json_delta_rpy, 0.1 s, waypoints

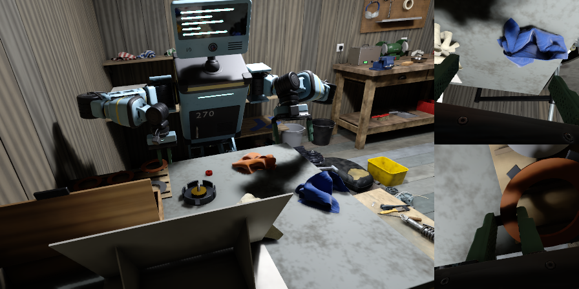R 397 -271 67, 1 0 -100, 3 -100 0, 25. L 588 195 173, 52 -8 -85, 14 99 -1, 110. Base. Camera 1360 -221 558, -90 16 -42, 20 98 -7

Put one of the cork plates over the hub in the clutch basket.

{"right": {"position": {"x": 22.6, "y": 21.3, "z": 17.7}, "rotation": {"roll": 0.0, "pitch": -0.1, "yaw": -0.1}, "grip": 0.01}, "left": {"position": {"x": -0.3, "y": 0.6, "z": -1.1}, "rotation": {"roll": -0.3, "pitch": 0.0, "yaw": 0.3}}}
